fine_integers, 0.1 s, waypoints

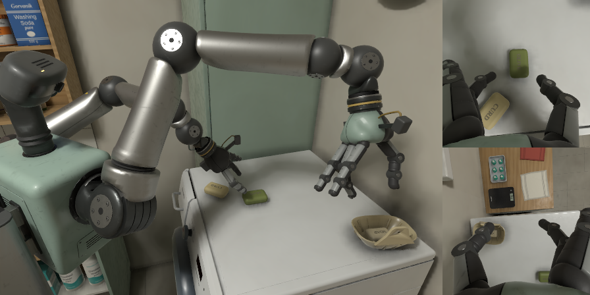R 325 -681 244, -29 -29 -91, -70 71 0, 79, tips 0 -49 145, 23 102 130, 0 48 147, -23 102 130. L 430 -333 83, 39 -48 -78, -81 -59 -4, 72, tips 0 46 145, 23 -98 133, 0 -44 147, -23 -98 133. Camera -184 -647 550, 76 47 -45, 51 -86 -3
32475,-68087,24413,10395,-25314,2279,7903,0,-4905,14513,2303,10174,12987,0,4767,14700,-2303,10229,12953,42964,-33321,8350,24377,-12554,8752,7196,0,4605,14510,2303,-9794,13323,0,-4361,14678,-2303,-9795,13323

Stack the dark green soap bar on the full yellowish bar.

32400,-68156,24366,10501,-25205,2293,7875,0,-4878,14518,2303,10219,12942,0,4731,14701,-2303,10207,12942,45071,-35915,7426,23553,-13001,8464,7130,0,4589,14508,2303,-10191,12890,0,-4399,14679,-2303,-10191,12890
